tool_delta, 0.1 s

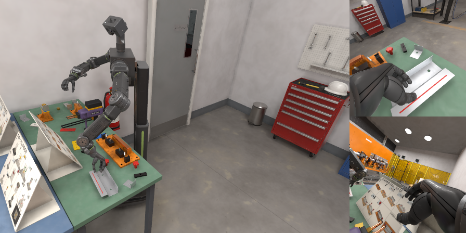R -699 669 1460, 16 78 -61, -37 -52 -77, 40, tips 13 13 105, 18 66 106, 4 66 105, -10 66 102, -23 68 91. L -355 928 942, -4 89 -46, -85 -27 -45, 21, tips 13 -22 105, 17 -56 106, 3 -56 105, -10 -57 102, -23 -59 92. Base. Camera 1009, 5 49 87, 99 -10 0

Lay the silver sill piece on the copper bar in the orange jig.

R500500500500500500499t500500500i500500500m500501500r500500500l500500500 L516464498501501497499t500500500i500500500m500500500r500500500l500500500 B500500500
